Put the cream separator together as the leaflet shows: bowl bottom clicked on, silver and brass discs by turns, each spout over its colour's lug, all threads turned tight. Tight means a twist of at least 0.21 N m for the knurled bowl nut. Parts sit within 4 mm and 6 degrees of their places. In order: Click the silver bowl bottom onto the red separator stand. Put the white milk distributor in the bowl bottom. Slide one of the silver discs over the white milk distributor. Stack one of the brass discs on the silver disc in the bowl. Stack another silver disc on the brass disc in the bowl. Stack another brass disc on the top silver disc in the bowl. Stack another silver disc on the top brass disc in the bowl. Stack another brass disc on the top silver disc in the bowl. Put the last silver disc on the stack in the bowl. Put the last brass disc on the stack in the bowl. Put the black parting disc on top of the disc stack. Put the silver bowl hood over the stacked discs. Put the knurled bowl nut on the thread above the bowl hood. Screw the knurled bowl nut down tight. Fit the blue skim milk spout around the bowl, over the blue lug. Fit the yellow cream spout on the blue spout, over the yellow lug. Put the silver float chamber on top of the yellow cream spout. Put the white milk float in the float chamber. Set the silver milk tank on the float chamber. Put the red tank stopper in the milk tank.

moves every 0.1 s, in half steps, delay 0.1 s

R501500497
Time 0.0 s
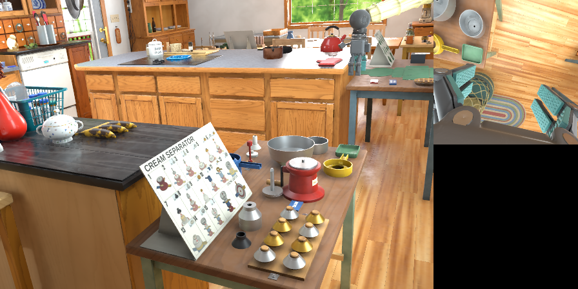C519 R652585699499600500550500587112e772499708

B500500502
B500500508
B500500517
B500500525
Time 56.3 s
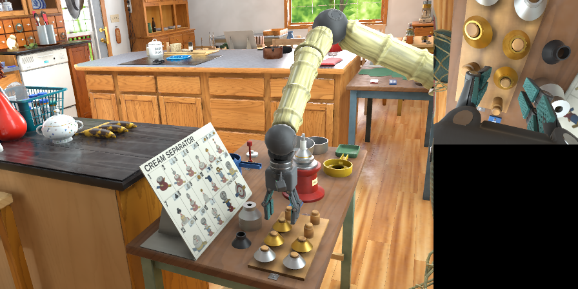C519 R536650505500600500410500545065e590526589

R500530500
R500518500
R500506500e496508502
Re499504503
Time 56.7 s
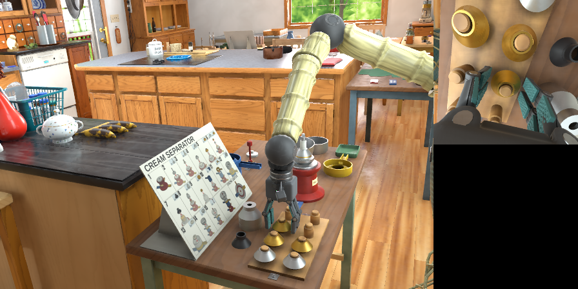C519 R536656505500600500410500545065e589528588

R500498500500500500486
hold
hold
hold
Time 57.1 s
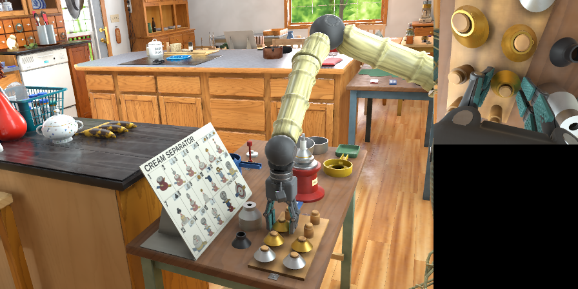C519 R536655505500600500410500545054e589528588

hold
R500500500500500500496
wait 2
R500472500
R501440502e521468512
R507418514e533458526
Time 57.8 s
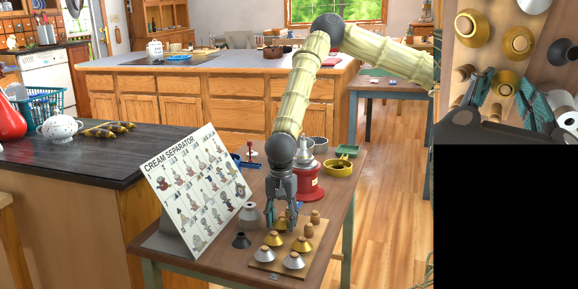C519 R536649505499600500411500545054e591525590

R516414528e543454537
R522420549e552454552
R530430565e559462565
R533438577e564466571
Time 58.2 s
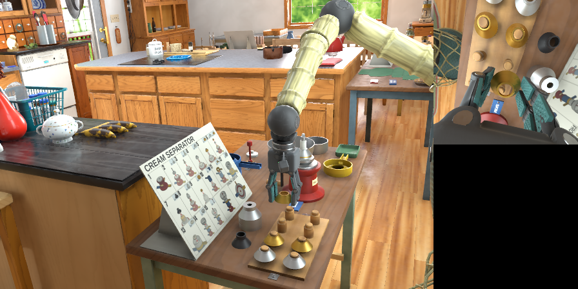C519 R540632515499600499410499544054e602515600

R535442581e568470571
R538444582e572472569
R537444580e575474566
R535444581e577478565
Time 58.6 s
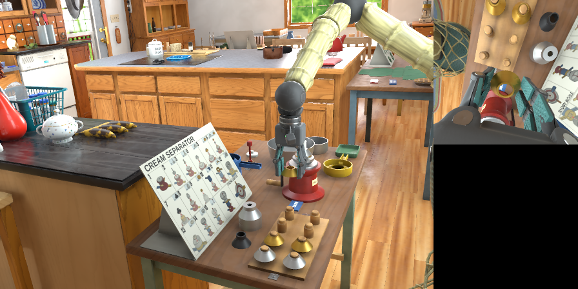C519 R548620532499600499410499545054e618508615

R536444583e580482563
R536442583e583484560
R537444580e584488557
R535444581e583492555
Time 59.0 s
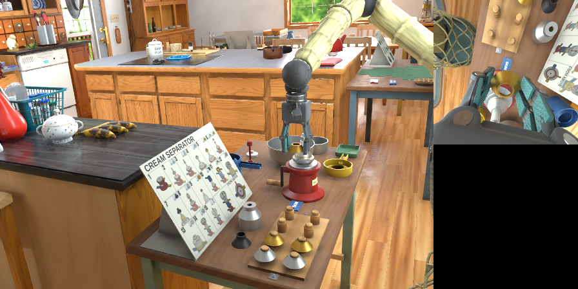C519 R556608550499600499410499545054e636505629

R535448581e583496551
R533464577e574502546
R529486568e560510540
R518512545e531512527
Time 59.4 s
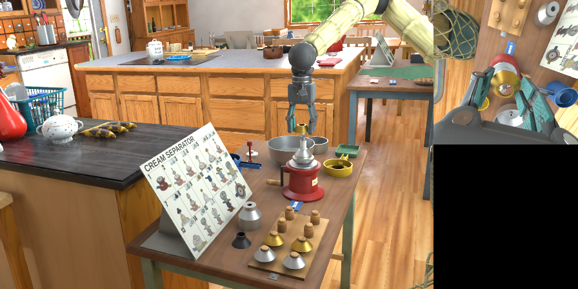C519 R563600566499600499410499545054e652506639

R509530518e504514512
R502526504
hold
hold
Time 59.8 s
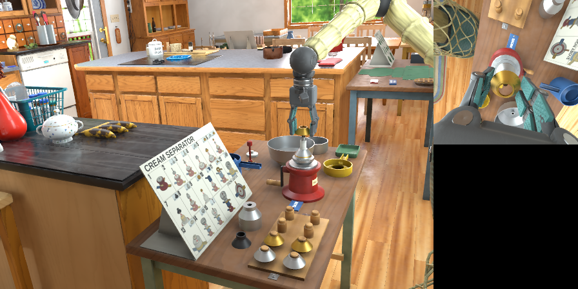C519 R564604569500600500410500545054e653508641

hold
R499526498
R499552498
R500566500e476524505
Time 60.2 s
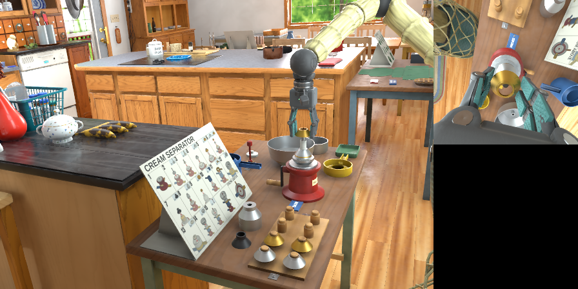C519 R564610568500600500411500545054e651509641

R500564500e477526507
R500556500e478522504
R500544500e481516503
R500526500
